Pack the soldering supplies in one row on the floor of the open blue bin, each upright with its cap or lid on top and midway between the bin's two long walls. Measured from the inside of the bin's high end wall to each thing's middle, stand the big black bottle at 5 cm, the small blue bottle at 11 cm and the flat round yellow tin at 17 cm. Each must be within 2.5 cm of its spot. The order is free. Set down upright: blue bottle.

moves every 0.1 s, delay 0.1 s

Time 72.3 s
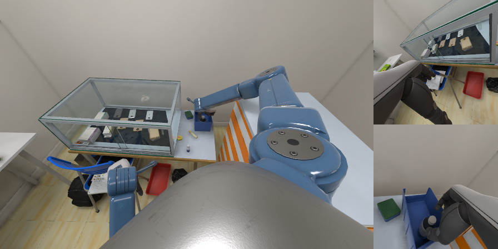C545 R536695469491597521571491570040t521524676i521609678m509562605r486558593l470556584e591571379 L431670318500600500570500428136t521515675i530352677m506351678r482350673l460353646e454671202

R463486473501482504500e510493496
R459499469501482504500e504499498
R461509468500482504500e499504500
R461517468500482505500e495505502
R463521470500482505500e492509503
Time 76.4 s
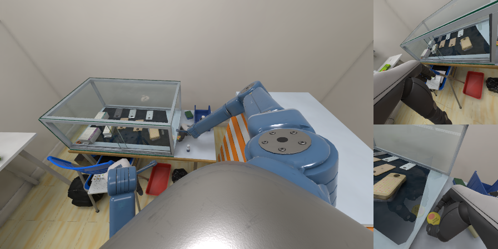C545 R487730435464593500497499600024t523533677i522596677m510562597r486557586l470557578e578589380 L431669318500600500570500428136t521515675i530352677m506351678r482350673l460353646e454671203

R508476501501500497500
R512467505502500493500t501507499i500494499m500500496r499501496l500501497e508475504
R516460511502500490500t502507499i501494499m500500496l500501497e508468505
R521457516502500488500
R525457521502499486500m500501497r500502498l500501498
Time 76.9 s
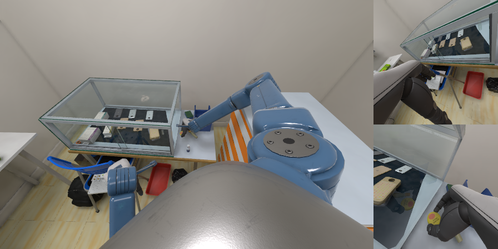C545 R494715438473596503497496600024t522534677i521597678m510562591r486559581l469559573e583580381 L431670318500600500570500428136t521515675i530352677m506351678r482350673l460353646e454671202

R526459523501499486500
R527462527501499486500e506476501
R527465532502500485500e501480502
R527470537502500485500e498489502
R528477539502499485500e496496502
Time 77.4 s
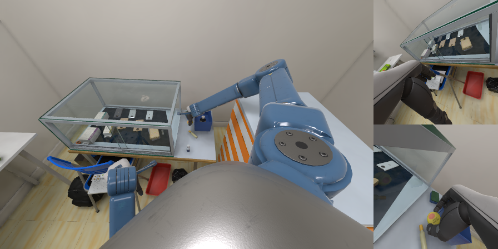C545 R509696453498600507495493600024t523534677i522597678m510563589r486560579l469559572e589566381 L431670318500600500570500428136t521515675i530352677m506351678r482350673l460353646e454671202

R528485542503499486500
R527492544503499486500
R527500544503499486500
R526506543504499486500e467509512
R526512542504500490500e467511510
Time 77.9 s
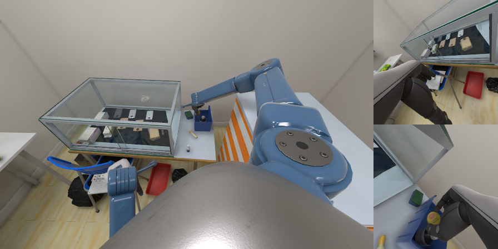C545 R525693477523597510491492599024t523534677i522597678m510563589r486560579l469559572e584566383 L431670318500600500570501428136t521515675i530352677m506351678r482350673l460353646e454671202

R525514539
R523514531
R518512522
R509505511
R503500503
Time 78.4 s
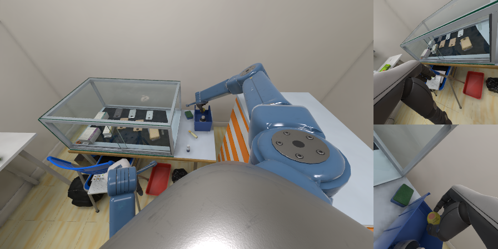C545 R537700494529595512491490599024t523534677i522597678m510563589r486560579l469559572e572573385 L431670318500600500570501428136t521515675i530352677m506351678r482350673l460353646e454671202

hold
hold
R500498499501500499500
hold
R500504499500497502500
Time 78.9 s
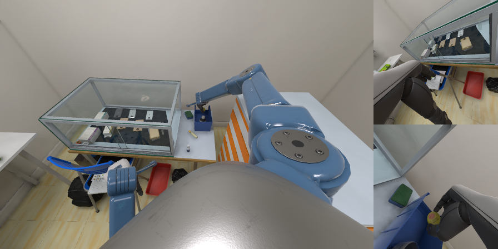C545 R537700494529595513490489599024t523534677i522597678m510563589r486560579l469559572e572573385 L431670318500600500570500428136t521515675i530352677m506351678r482350673l460353646e454671202

R502514500499491505500
R504522500499487507500
R504526501499485508500
R503528501499485508500
R502529500498486508500
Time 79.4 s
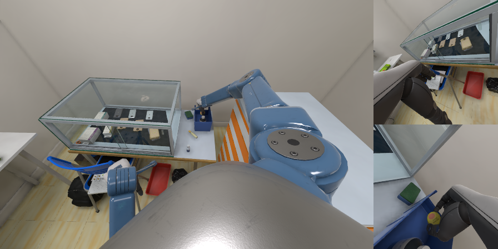C545 R538711495518597515473490596024t523534677i522597678m510563589r486560579l469559572e574578384 L431670318500600500570501428136t521515675i530352677m506351678r482350673l460353646e454671202

R501528499498488507500
R501523500499490506500
R501518499500493504500t502507499i500494499m500501500r499501500
R501513499500495503500
R501509499500497502500
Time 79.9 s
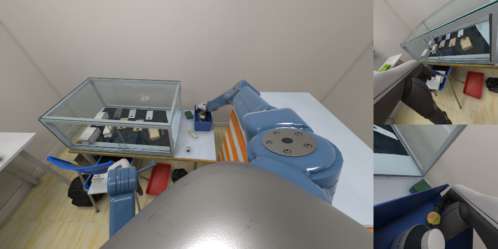C545 R538724495506599514456490589024t523534677i521597678m510564589r486561579l469559572e565590383 L431670318500600500570501428136t521515675i530352677m506351678r482350673l460353646e454671202

R502506500
R503504500t500507499i501492499
R504503499501500500500
R502504498e495516495
Re497514496
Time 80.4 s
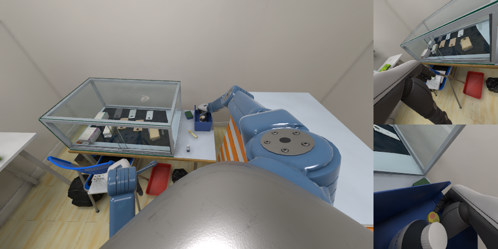C545 R539727497503599513455490589023t525536676i521597678m510564589r485561580l469559572e561596382 L431670318500600500570501428136t521515675i530352677m506351678r482350673l460353646e454671202

hold
Rt498505499
hold
Rt499502499i501496499
R501502499t500500501i500499500
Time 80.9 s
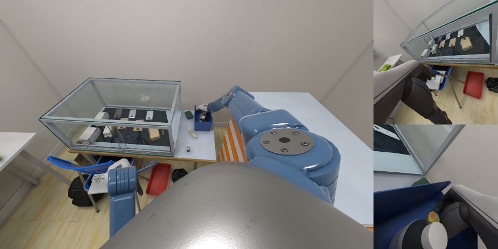C545 R539727497504599513455490589022t525537676i521597678m510564589r485561580l469559572e561596382 L431670318500600500570500428136t521515675i530352677m506351678r482350673l460353646e454671203

R501501499t500499500i500501500
R500500498
R500499498t499498500i500501500
R500498498t499497501
R501492498501501499500t499494501i500504500
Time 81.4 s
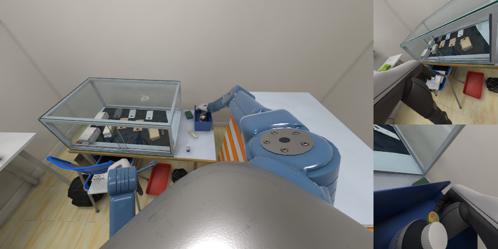C545 R539727496504599513455490589024t526536676i521600679m510564589r485561580l469559572e561595382 L431670318500600500570500428136t521515675i530352677m506351678r482350673l460353646e454671202

R500482498501503498500t499493501i500503500
R498468498502506497500t499496500i500503500m500499504r500499502l500499502
R495457495502510496500t498499500m500499508r501499505l501496504
R493450491502513495500t497500500m499499508r501498505l500498506
R488449484500514495500m499500509r501498509l501497506e525467500
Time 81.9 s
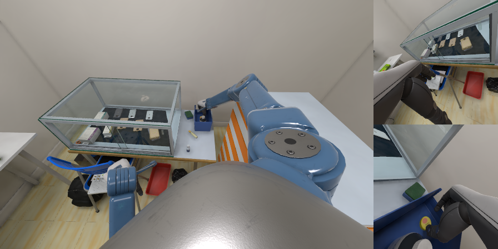C545 R538713496510598516465489593031t524530677i521603679m510563594r486560583l469557575e571583383 L430670318500600500570500428136t521515675i530352677m506351678r482350673l460353646e454671202

R484451477499514496500i500499500m499499508r500499506l501499508e524474497
R483456468498512498500m500498506r499500505e522477496
R484464459498510500500m500500504r499500503l501501504e521480495
R487474452498508501500r500500503l501500502
R488483447498506502500m500501502r500499502
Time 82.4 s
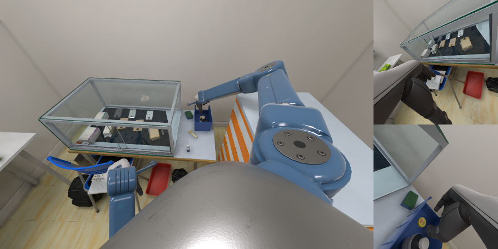C545 R530691481517598514487489598031t522530677i521603679m509561604r486558592l470556584e588567381 L431670318500600500570500428136t521515675i530352677m506351678r482350673l460353646e454671202

R490492444498505503500r500499502
R491498443497505504500
R491503442497504504500
R490506442498504503500e509500495
R489509443498504503500e503502498
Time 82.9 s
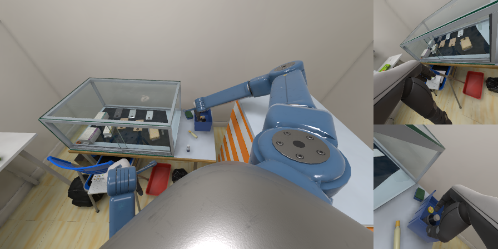C545 R524688450511599512497489599031t522530677i521603679m509562605r486557594l470555585e601565374 L430670318500600500570500428136t521515675i530352677m506351678r482350673l460353646e454671202

R487511444498504503500e498503501
R486514444498505502500
R484516445498506501500
R482517446498506500500
R479518448498506500500
